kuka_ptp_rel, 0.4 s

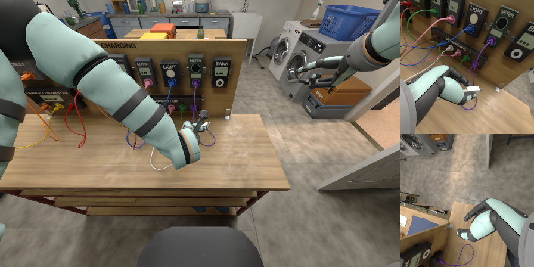R joints 102 97 -68 122 -114 90 -32, 493 -279 332, 71 53 -45, -1 -64 -77, 12, tips 13 21 104, 13 57 105, 6 36 62. L joints 129 32 -119 128 63 -82 -116, 466 -14 160, 53 -68 -51, -65 -71 27, 0, tips 13 -31 103, 15 -49 104, 5 -38 53. Torso joints 245. Base. Head 0 42. Camera 140 -2 507, 65 0 -76, 0 -100 0

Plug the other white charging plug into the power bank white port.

R: PTP_REL {A1 -0.45, A2 -0.76, A3 0.08, A4 -0.17, A5 0.10, A6 -0.79, A7 1.16}
R: GRIP(12.4)
L: PTP_REL {A1 1.52, A2 0.48, A3 7.45, A4 -13.28, A5 16.79, A6 8.13, A7 1.03}
L: GRIP(0.0)
